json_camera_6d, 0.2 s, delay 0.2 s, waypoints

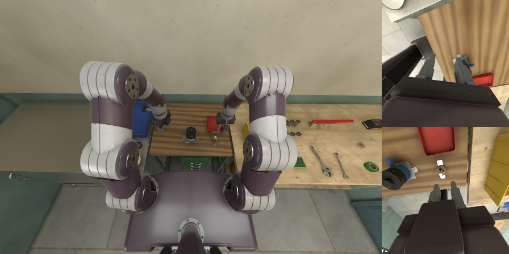R 189 5 782, -1 54 84, 100 0 1, 28. L -152 5 733, -2 55 84, 48 -73 49, 48. Base. Head 0 57. Camera 830, 0 -54 -84
{"right": {"position": [0.189, 0.005, 0.782], "rotation": [-0.008, -0.839, 0.543, 1.000, -0.003, 0.010], "gripper": 0.028}, "left": {"position": [-0.152, 0.005, 0.733], "rotation": [-0.875, -0.412, 0.253, 0.483, -0.729, 0.485], "gripper": 0.048}, "base": [0.000, 0.000, 0.000], "head": [0.001, 1.000]}

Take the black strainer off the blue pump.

{"right": {"position": [0.247, 0.001, 0.816], "rotation": [0.001, -0.842, 0.539, 1.000, 0.000, -0.001], "gripper": 0.027}, "left": {"position": [-0.057, -0.006, 0.767], "rotation": [-0.299, -0.804, 0.514, 0.954, -0.249, 0.166], "gripper": 0.048}, "base": [0.000, 0.000, 0.000], "head": [0.002, 0.999]}
